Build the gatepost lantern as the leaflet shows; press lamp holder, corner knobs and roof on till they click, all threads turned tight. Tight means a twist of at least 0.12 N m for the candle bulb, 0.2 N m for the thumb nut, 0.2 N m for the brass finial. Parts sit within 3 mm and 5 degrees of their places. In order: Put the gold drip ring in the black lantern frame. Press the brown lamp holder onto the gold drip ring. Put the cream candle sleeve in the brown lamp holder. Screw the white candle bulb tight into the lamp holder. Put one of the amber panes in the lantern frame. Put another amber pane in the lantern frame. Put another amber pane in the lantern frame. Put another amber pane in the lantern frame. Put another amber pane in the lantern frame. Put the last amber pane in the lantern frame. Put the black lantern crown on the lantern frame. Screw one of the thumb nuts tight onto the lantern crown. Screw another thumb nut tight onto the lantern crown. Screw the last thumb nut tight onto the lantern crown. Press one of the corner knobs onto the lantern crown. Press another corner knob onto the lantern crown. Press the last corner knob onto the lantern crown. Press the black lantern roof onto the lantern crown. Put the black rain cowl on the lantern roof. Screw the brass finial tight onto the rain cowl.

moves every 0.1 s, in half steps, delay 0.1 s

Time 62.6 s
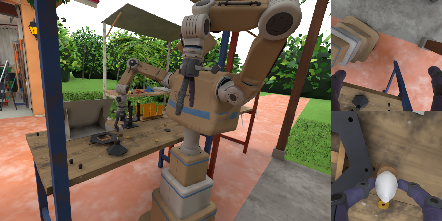C514 R426618537500600499548501588029t500476646i500522646e444499558 L522531378500600500460500408126t500575646i500426647e577462370

R504440501
R504410501500502500500
R503388503500504500500
R503376512502508499500
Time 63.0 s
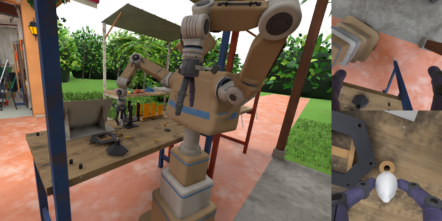C514 R426603538499600499549501587029t500476646i500522647e449490562 L522531378500600500460500408126t500575646i500426647e577462370

R504374524501512498500
R506382538501512498500
R507390550501512498500e566458539
R510404563501510498500
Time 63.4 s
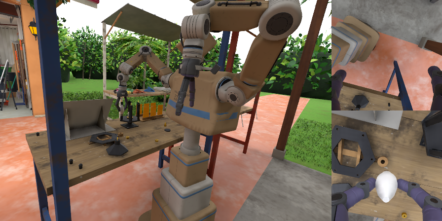C514 R427578544499600499555501583029t500476646i500522647e463475570 L522531378500600500460500408126t500575646i500426647e577462370

R510414578501510498500
R510422594502512499500e558484532
R513432604502512499500e552492532
R515442612502512499500e542490518
